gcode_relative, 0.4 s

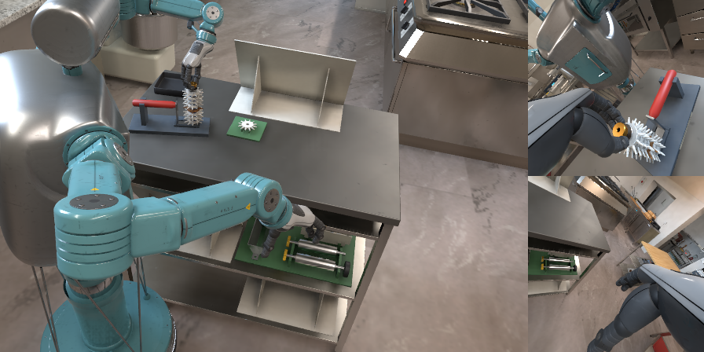R 386 -442 196, 0 0 -100, 100 0 0, 96, tips 15 -12 123, 21 106 124, 4 106 125. L 444 282 178, 0 1 -100, 79 62 1, 18, tips 13 -29 124, 24 -62 125, 7 -63 124. Base. Camera 2 -919 904, 40 64 -66, 88 -46 9

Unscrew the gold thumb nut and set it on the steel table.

T2 G91 G1 X-0.4 Y0.5 Z0.3 A0.0 B-0.1 C47.5 S3.9
